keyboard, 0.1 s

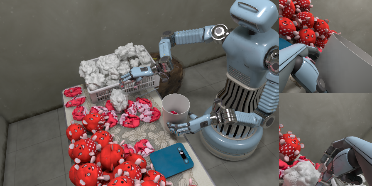R -132 846 894, -39 92 -5, -91 -39 -14, 56, tips 16 52 128, 26 125 128, 7 125 128, -9 63 71, -21 61 62. L 124 914 700, -59 31 75, 79 -1 62, 108, tips 16 -25 127, 25 -156 127, 7 -154 128, -11 -150 123, -27 -153 106. Camera 1711, -6 71 70, 100 9 0

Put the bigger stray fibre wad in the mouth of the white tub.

R> z6 thumb 0 -4 0 index 0 7 0 middle 0 3 0 ring 0 0 2 L> x9
